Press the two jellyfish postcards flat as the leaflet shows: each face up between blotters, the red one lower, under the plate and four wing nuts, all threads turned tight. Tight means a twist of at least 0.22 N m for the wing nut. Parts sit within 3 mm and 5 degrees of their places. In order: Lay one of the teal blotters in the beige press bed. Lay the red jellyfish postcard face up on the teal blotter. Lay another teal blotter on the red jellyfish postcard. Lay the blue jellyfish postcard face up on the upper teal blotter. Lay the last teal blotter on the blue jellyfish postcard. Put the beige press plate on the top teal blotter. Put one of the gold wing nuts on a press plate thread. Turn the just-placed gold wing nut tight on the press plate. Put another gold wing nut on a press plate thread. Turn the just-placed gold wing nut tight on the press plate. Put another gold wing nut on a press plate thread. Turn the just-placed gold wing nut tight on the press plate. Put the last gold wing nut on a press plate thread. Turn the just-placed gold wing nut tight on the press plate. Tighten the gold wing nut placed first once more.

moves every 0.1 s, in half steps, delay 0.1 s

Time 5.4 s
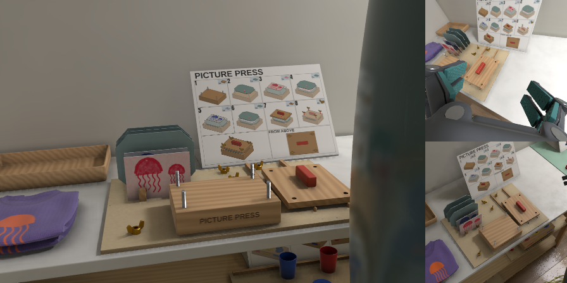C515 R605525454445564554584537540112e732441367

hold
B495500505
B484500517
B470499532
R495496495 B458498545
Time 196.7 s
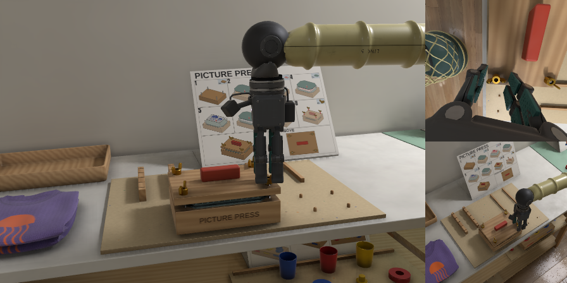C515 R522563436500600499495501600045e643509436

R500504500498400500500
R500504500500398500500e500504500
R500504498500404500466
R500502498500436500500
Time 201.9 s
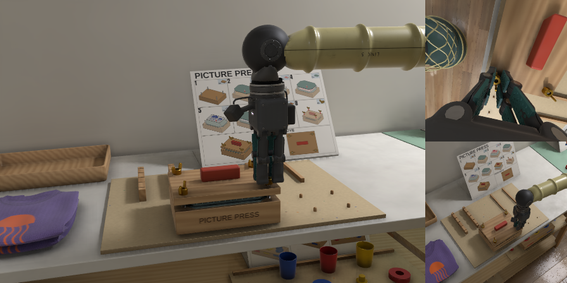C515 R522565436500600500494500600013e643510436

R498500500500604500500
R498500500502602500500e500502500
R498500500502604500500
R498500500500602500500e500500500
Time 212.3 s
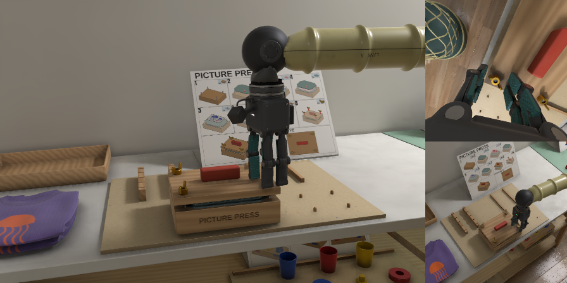C515 R522565436500600500459500591045e643510436

R500500500500478500500
R500500500500500500500
R498500500500522500500
R498500500500558500500
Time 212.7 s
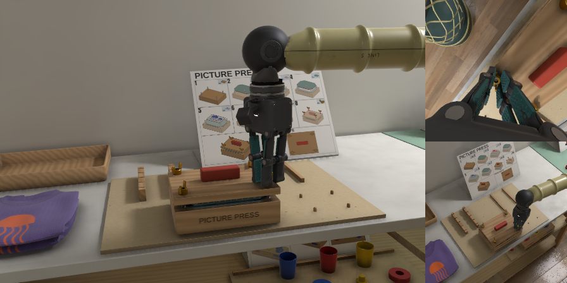C515 R522565436500600500447500585013e643511436

R498500500502588500497e500502500
R498500500502600500500
R498500500500602500500e500500500
R498500500500602500500e500502500
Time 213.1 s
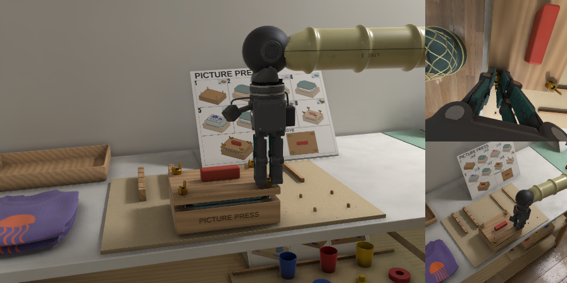C515 R522565436500600500509500600013e643511436

R498500500502602500500
R498500500502602500500
R498500500500602500500
R498500500500602500500
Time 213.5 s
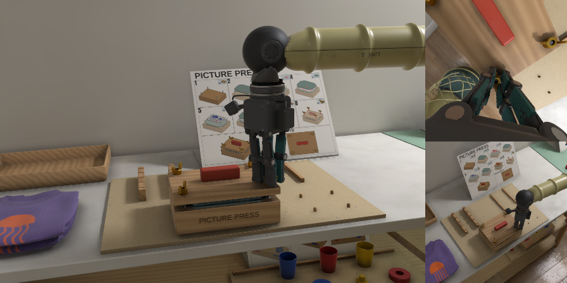C515 R522565436500600500576500565013e643510436

R498500500502600498500
R498500500502602498500
R498500500500602500500
R498500500500602500500
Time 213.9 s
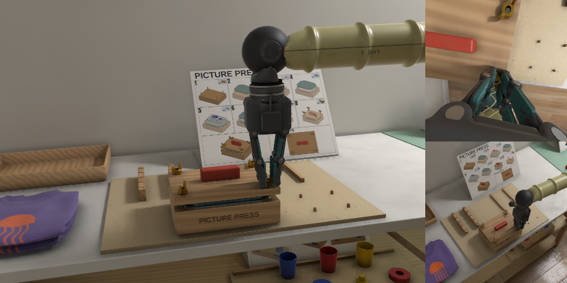C515 R522565436500600500600500494013e643507436

R498500500502582500500
R498500500502540500500
R498500500500510500500
hold
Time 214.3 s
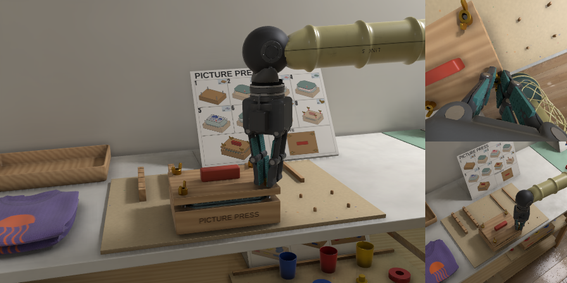C515 R522565436500600500586500449013e643505436

R498500500500500500500
R498500500500498500532
R498500500500494500500
R500500500500474500500
R500500500500438500500
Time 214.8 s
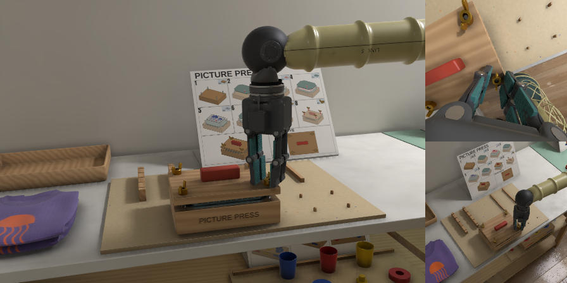C515 R522565436500600500587500451039e643505436

R500500500500412500500
R500500498500402502500
R500498498498402502500
R500498500498400500500
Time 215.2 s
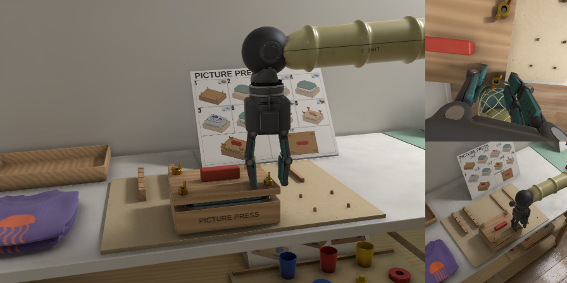C515 R522565436500600500600500508045e643504436

R498498500500402500500
R498500500500402500500
R500500500500402502500
R500500500500402502500
